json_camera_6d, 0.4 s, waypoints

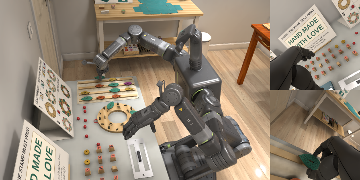R -227 -89 1767, -3 77 64, -2 -64 77, 21, tips 15 20 124, 15 70 126, 7 43 70, -10 40 63, -21 39 57. L 19 166 1065, -6 78 62, 98 -6 17, 96, tips 15 12 123, 21 -106 124, 4 -106 125, -13 -107 122, -28 -104 102. Base. Camera 1898, 3 -78 -62
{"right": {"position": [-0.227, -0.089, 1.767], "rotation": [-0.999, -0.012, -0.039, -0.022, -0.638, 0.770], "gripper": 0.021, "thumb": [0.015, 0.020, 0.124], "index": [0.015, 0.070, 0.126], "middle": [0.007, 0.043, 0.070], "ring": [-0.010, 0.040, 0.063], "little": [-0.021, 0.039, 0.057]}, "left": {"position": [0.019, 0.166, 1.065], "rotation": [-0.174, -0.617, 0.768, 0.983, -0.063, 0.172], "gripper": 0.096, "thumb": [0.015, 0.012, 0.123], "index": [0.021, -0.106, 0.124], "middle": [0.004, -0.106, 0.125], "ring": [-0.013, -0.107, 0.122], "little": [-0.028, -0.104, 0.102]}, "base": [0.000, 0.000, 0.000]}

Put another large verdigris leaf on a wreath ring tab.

{"right": {"position": [-0.204, -0.084, 1.728], "rotation": [-0.894, 0.255, -0.369, -0.446, -0.584, 0.678], "gripper": 0.006, "thumb": [0.015, 0.025, 0.123], "index": [0.016, 0.064, 0.125], "middle": [0.007, 0.043, 0.070], "ring": [-0.010, 0.041, 0.061], "little": [-0.022, 0.040, 0.056]}, "left": {"position": [0.020, 0.166, 1.065], "rotation": [-0.174, -0.618, 0.767, 0.983, -0.063, 0.172], "gripper": 0.096, "thumb": [0.015, 0.012, 0.123], "index": [0.021, -0.106, 0.124], "middle": [0.004, -0.106, 0.125], "ring": [-0.013, -0.107, 0.122], "little": [-0.028, -0.104, 0.102]}, "base": [0.000, 0.000, 0.000]}
